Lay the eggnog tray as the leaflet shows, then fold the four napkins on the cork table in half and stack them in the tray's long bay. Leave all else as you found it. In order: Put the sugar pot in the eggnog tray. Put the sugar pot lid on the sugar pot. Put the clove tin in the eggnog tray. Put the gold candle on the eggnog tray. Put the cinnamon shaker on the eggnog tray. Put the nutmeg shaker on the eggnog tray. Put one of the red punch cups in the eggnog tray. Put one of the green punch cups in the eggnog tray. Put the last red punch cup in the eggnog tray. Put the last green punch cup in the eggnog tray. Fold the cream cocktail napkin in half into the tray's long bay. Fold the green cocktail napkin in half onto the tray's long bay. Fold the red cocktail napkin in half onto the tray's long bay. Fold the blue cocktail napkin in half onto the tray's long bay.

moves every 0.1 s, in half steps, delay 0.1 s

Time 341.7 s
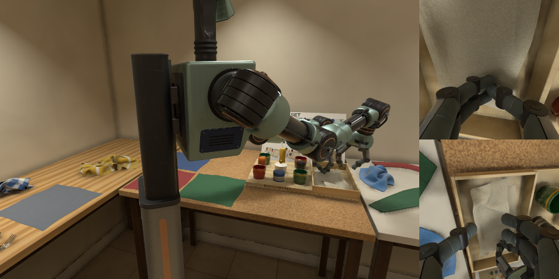C516 R636592480487596525407479531032t500475645i512524646m488524646e576551425 L635618527517598508407513534000t500505645i512498646m488498646e548563504

L503498505
L503498505
L503500505
L503498505
L503498505
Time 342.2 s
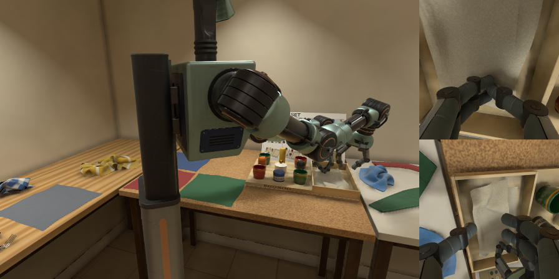C516 R636592480487596525407479531032t500475645i512524646m488524646e576551425 L637618528517598508407513534000t500505645i512499646m488498646e549561505

L505498505
L505498505
L503498505
hold
hold
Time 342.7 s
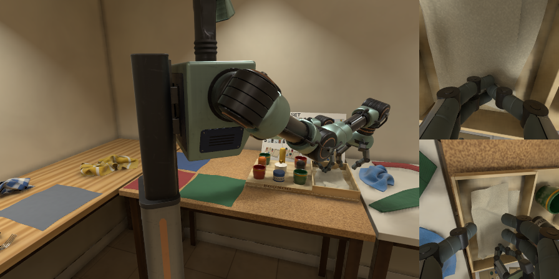C516 R636592480487596525407479531032t500475645i512524646m488524646e576551425 L638618530517598508407513534000t500505645i512499646m488498646e551558506

hold
R501498486498496500500 L497490497
R509498473497494497500 L497478497
R514498460494492492500 L498464493m500505498
R516500452492488492500 L497456487
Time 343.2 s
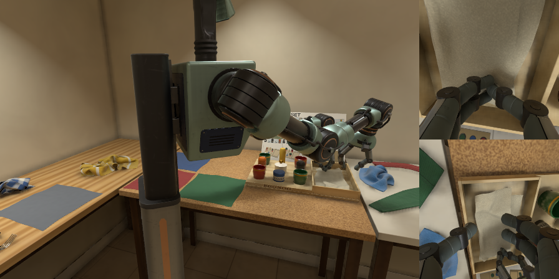C516 R638592476488597523406482529032t500475645i512524646m488524646e577551424 L638615530517598508407513534000t500505645i512499646m488498646e550559506

R517500451492488492500 L492460473495500503500
R518500451492488492500 L489470460490500506500t500497499i500501499m500502499
R518502451490488491500 L490480450486502507500
R518500453490488491500 L489490446484502508500
R518500451490488489500 L487496445484500508500t500499500i500500499m500500499
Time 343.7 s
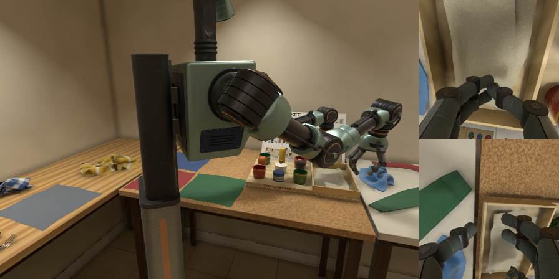C516 R643593463494599514402491519032t500475645i512524646m488524646e578553420 L637608520513599500407512534000t500506645i512498646m488498646e551559504

R518498451492488490500 L487496445484500508500
R515500456494490492500 L486496447484502508500m500501500
R514500462493492494500 L488496448484502508500t500498499m500502500
R511500474493494494500 L489498446482502508500
R506498483495494495500 L489496446482500508500i500501500m500502499
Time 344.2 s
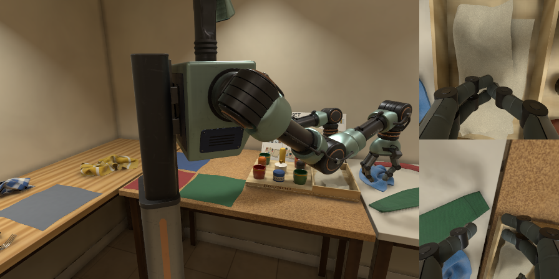C516 R648593452500600507400499510032t500475645i512524646m488524646e578556416 L634607505505599485406510533000t500506645i512497646m488497647e552557500

R500498490 L486496447483500510500t500499499
R497498495500500500500 L486496447483502510500
L486498447484502508500
R498498500 L486500447484500506500t500498499
L486508447484500506500i500502499
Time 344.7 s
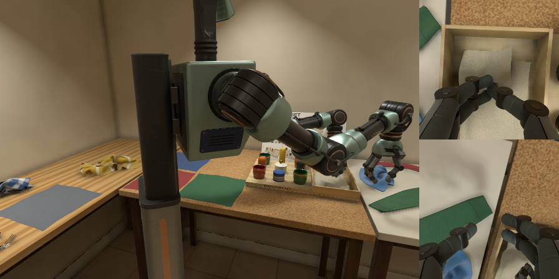C516 R649593450501600506400501508032t500475645i512524646m488524646e578557415 L631607491497595469406507532000t500506645i512497646m488497646e554556497

L485514451486502507500
L485520459488502505500
L485524467491500502500
L487522476496500501500
L488518483496500501500
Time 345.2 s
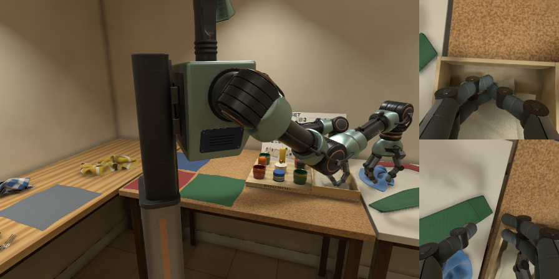C516 R649593450501600506400501508032t500475645i512524646m488524646e578557415 L628613479492591460406506532000t500506645i512497646m488497646e553557494

L493512488
L494510492498500501500
L495504495
hold
hold
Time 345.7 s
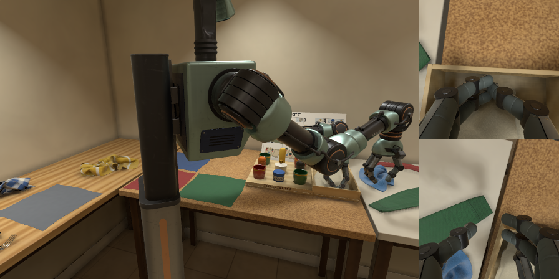C516 R649593450501600506400501508032t500475645i512524646m488524646e578557415 L627616477491590458406506532000t500506645i512497646m488497646e552558493

hold
hold
hold
R498498501 L496496501
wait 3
L496504499
L496508499
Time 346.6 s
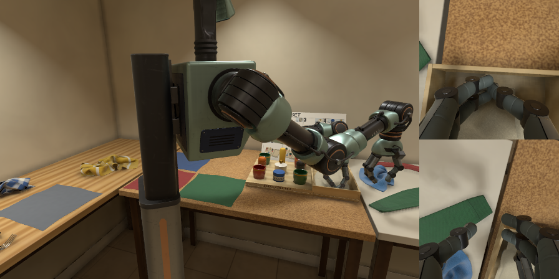C516 R649593450501600506400501508032t500475645i512524646m488524646e578557415 L626615477491590458406506532000t500506645i512497646m488497646e552558493

L496508499m500503499
L498504500t500495498i500505498m500505498
L498502500t500493497i500506498m500506498
L496502501m500506498
Lt500494497
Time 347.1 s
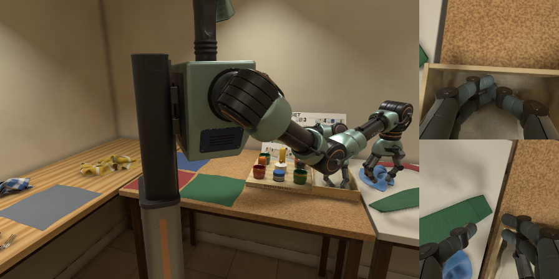C516 R649593450501600506400501508032t500475645i512524646m488524646e578557415 L627617477491590458406506532000t500505645i512498646m488498646e552558494

L496502501
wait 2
L491502502
L487502503
L484502504
L485502502
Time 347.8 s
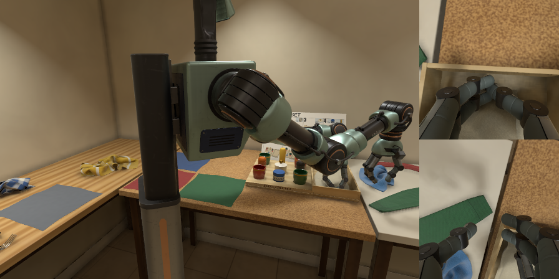C516 R649593450501600506400501508032t500475645i512524646m488524646e579557415 L626617477492590458406506532000t500505645i512499646m488498646e551559493

L487502503
L487502503
L485502502
L485502502
L485502502
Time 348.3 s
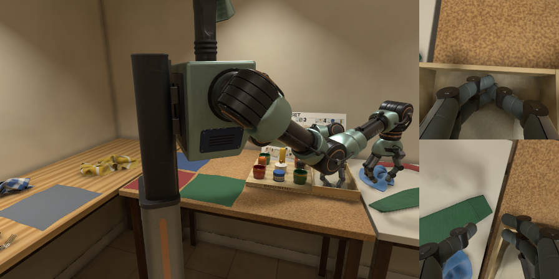C516 R649593450501600506400501508032t500475645i512524646m488524646e579557415 L623617478492590458406506532000t500505645i512499646m488498646e549562493

L487502503
L487502503
L487502503
L489502501
hold
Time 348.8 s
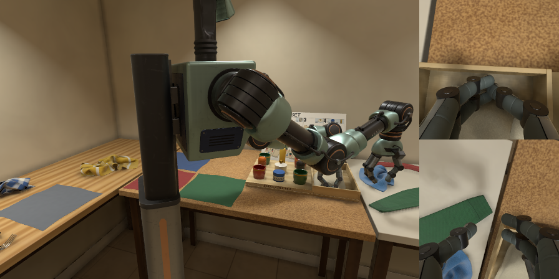C516 R649593450501600506400501508032t500475645i512524646m488524646e579557415 L621617479492590458406506532000t500505645i512499646m488498646e547565493

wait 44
L493502502
L489502503
L488502505
L488502505
L488502505
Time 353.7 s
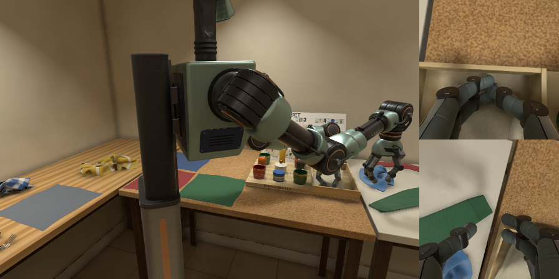C516 R649593450501600506400501508032t500475645i512524646m488524646e579557415 L620617480492590458406506532000t500505645i512499646m488498646e546566493

L488502505
L488502505
L488502505
L488502505
L489502503
